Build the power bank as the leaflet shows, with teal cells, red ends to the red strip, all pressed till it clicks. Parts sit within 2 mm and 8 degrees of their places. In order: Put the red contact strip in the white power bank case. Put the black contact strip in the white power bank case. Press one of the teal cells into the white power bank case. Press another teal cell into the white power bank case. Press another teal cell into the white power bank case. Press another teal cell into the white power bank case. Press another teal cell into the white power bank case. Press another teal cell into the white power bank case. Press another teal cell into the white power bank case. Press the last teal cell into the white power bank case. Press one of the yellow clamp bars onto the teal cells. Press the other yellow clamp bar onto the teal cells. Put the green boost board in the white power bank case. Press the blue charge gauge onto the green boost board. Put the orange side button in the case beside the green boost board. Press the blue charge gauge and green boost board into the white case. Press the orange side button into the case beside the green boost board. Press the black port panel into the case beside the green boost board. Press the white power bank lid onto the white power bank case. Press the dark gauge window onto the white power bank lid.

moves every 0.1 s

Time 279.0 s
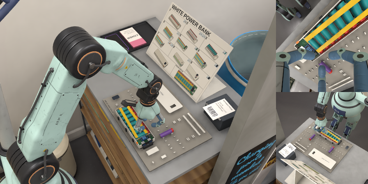C548 R505746427500600500566500575044t500471635i526515637m474515638e461618388

R516501547500506500500t500469512i529517511m468519511
R517501551501507500500t500466508i528516506m473516505
R518501551501507500500t500475503i519511502
R518501551501507500500
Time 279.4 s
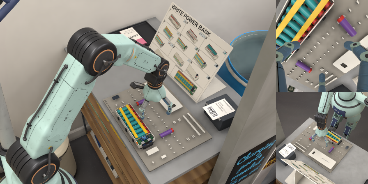C548 R513746450499600499574501567116t500434647i557533647m443533647e466626400

R518501551501507500500
R518501552501507499500
R519501552501507499500m499500500
R518502551501507499500
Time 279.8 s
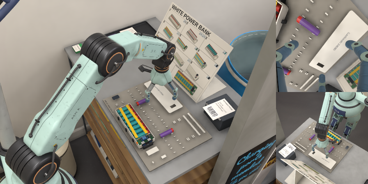C548 R520746472500600500581501559119t500432647i558534647m441534646e471640412

R516504547501507500500
R512510534501505500500
R508515520501503499500
R503511509
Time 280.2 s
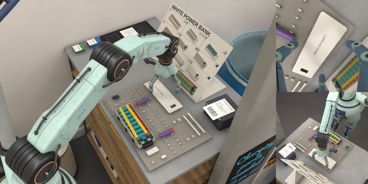C548 R525751485500600500585500553119t500432647i558534647m441534646e475655421

hold
R500500500
hold
R501501500500500500500
R501508500
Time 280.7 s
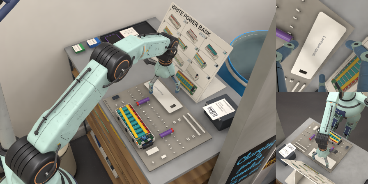C548 R525751485500600500585500553119t500432647i558534647m441534646e475656422

R501516500
R501517500
R501515500
R500509500
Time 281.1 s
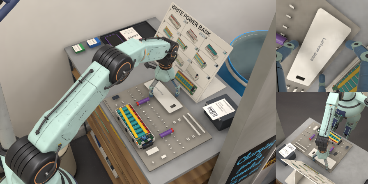C548 R525758485500600500585500553119t500432647i558534647m441534646e476660423

hold
hold
Rt500512500i490494500m511494500
hold
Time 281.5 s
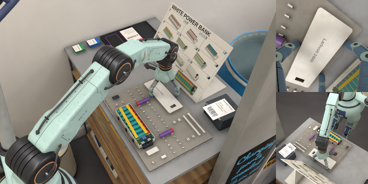C548 R525759485500600500585500553109t500438647i554531647m446531646e476660423

Rt500511500i490494500m511494500
Rt500499500i490494500
Rt500494500i489493500m499500500
Ri489493500
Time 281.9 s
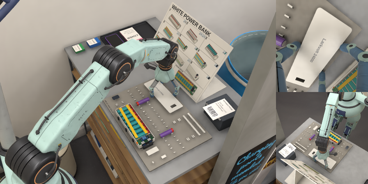C548 R525759486500600500585500553100t500436646i545526646m450529646e476660423

Rt500504500i500499500m504497500
Rt500511500i495496500m512493500
R501500500499500501500
R500499500t500509501i492495500
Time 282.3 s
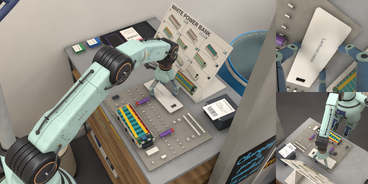C548 R525758485500600500585501553092t500439646i542526647m456528647e476660423

R500492500m506494500
R500479500t500509500
R495471493i497495499m505495499
R486474481t500511500i495494499m507494499
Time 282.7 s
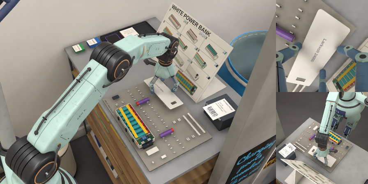C548 R524750483500600500585501553086t500441646i539525647m460526647e475655421

R477482470500501500500
R472491463
R470498460500501500500
R470500459
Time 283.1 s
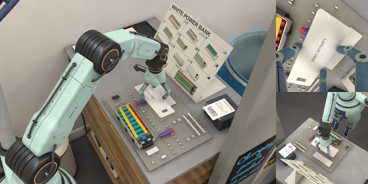C548 R512746467500600501585499552085t500442647i538525647m461527646e468637411

R469500458500501500500m504492499
R469500458
R470500459
R470501460499501501500
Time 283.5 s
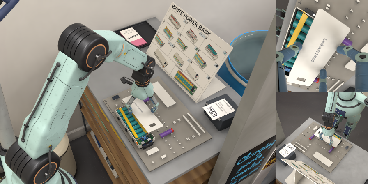C548 R498746449501600501586499551085t500442647i538525647m461526646e461624400

R476505468
R485511480
R493512490
R498507497
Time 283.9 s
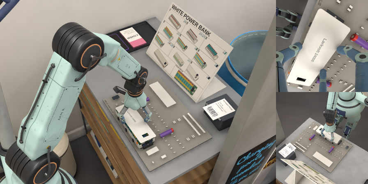C548 R493750441500600500586500551085t500441647i538525647m461526646e458620397

Rm504491499
R500499500
hold
hold
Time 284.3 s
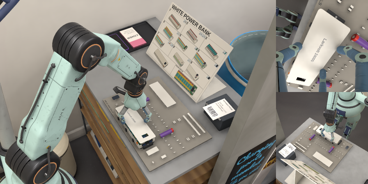C548 R493750441500600500586500551085t500441647i538525647m460526647e459620397

R499501499502501497500
R498501499504501494500
R497501499505501494500
R498501499504501494500
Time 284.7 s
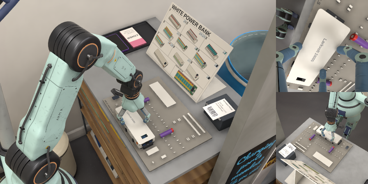C548 R492751440508600506586491549085t500441647i538525647m460526647e457619395

R499500499
R499500500501500499500
hold
hold
R500501499
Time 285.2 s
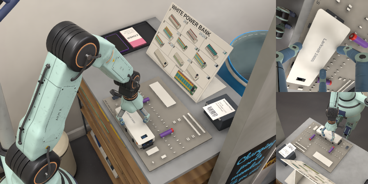C548 R492751440510599507586488549085t500441647i538525647m460526647e456618395

hold
R501502500
hold
R500501500i498494499m504491499
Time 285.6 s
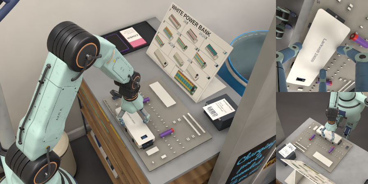C548 R492752440509599507586488549085t500441647i538525646m460526647e456618395

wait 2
Rt500505500i499497500m502496500
Rt500501500i500500501m500501500
Rt500498500i502501500m498501500
Rt500496500i504502500m496502500
Rt500490500i515507500m486506500
Rt500490500i516507500m484507500
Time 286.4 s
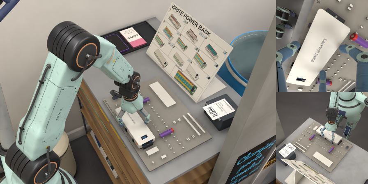C548 R492752440510599507586488549103t500433647i547530647m452530647e456618395

Rt500497500i513505500m488505500
Rt500503500
Rm499500500
R500500500500500501500
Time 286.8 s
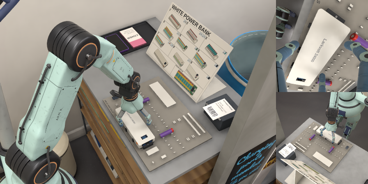C548 R492752440509599507586488549115t500434647i556533647m444533647e456618395

R499496498t500501500
R497489495499500501500
R492487489498500503500
R487493481496499505500
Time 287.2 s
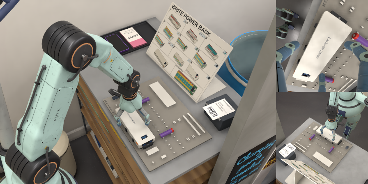C548 R489748436506600505587492549114t500435647i556533647m444533647e454616392

R486500478495499506500i500499500
R488505483496500505500
R492506489497500504500
hold
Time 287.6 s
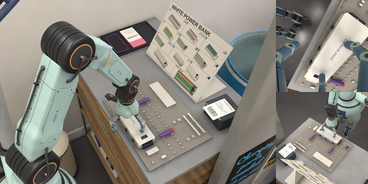C548 R485749430499600500586500550114t500435647i556532647m444533647e454615390

R499500499
hold
R500500500
R500502500
R501505501
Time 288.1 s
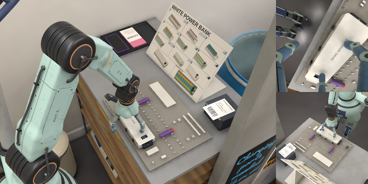C548 R485750430499600500586501550114t500435647i556532647m444533647e454615391

R501507501
R500507501
R500509500i500501500
R500511500
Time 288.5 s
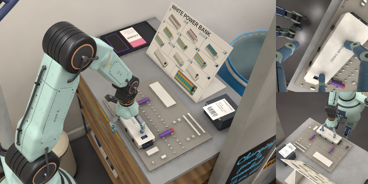C548 R485751430501600501586499550114t500435647i556532647m443532646e455616392

R500512500499500501500
hold
R500511500i500502500
Ri500502501
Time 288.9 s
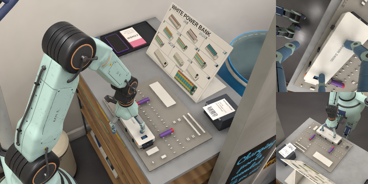C548 R485751430502600501586498550114t500435647i556531646m444532646e455616392

hold
R500508500
R500503500i500503501
R500499500
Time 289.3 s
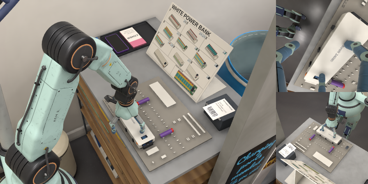C548 R485751430501600501586499550114t500435647i556533647m444533646e454616391

R500495500i500502501m500501501
R500494499
Ri500499500m500499500
Ri500498500m500499500
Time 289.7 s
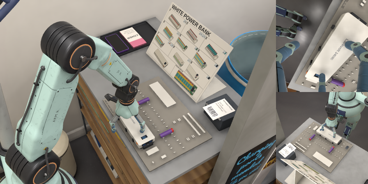C548 R485749430500600500586500550115t500435647i557534647m444533647e454615390

R500500500
hold
R499498501500499500500t500512500i491495500m509495500
R499496504500498500500
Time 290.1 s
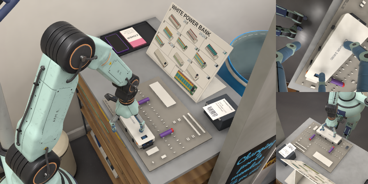C548 R485749430500600500586500551103t500441647i552530647m448530647e454615390

R498495508500495500500i491495500m509495500
R496496512500492500500t500504500i491495500m509494500
R495498516500489500500t500503500i490495500m510494500
R494500519500487500500t500505500i490494497m510494496
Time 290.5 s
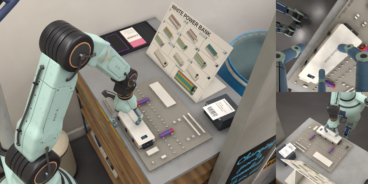C548 R483747436500600500578500562081t500448647i541524647m459523647e453615392

R493500522500486500500t500507500i490494492m510494491
R492500524500484500500t500511495i490494488m511494486
R493500523501484500500t500512492i490494489m510495490
R493500524501484500500t500512489i490494493m509495494
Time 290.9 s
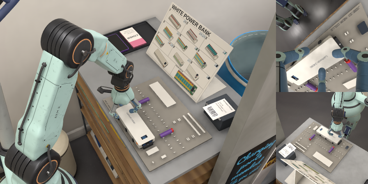C548 R480747446500600500562500579051t500462640i528516634m473516633e452617397

R493500524500484500500t500512490i497498497m503498498
R492500523500485500500t500509494i496498499m504498499
R492500524500485500500t500506498
R493500523500484500500t500503500i499500500m500500501
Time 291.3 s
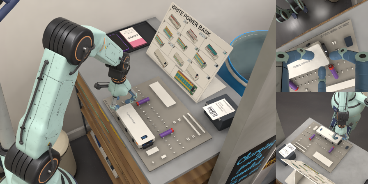C548 R476747456500600499541501591037t500473633i523513633m478513632e451620402

R493500524501484500500t500500501i491495495m509495496
R493500524501484501500t500501499i499499500m501499500
R492501524500484500500t500501499
R493501523500485500500
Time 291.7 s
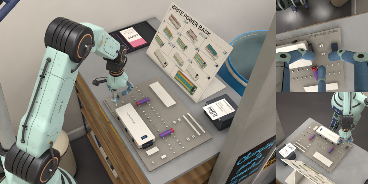C548 R473747467500600500518500598033t500474632i521512632m480512632e450623408

R493504522500485500500
R494508519501487500500
R495512515501490500500
R497513509500494500500
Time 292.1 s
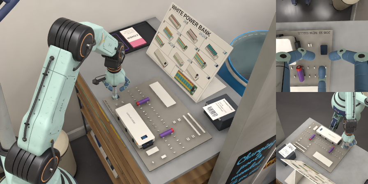C548 R470751474500600500500500600034t500475632i521512632m479512632e450628414

R499512505500497500500
R500510502
R500507500
hold
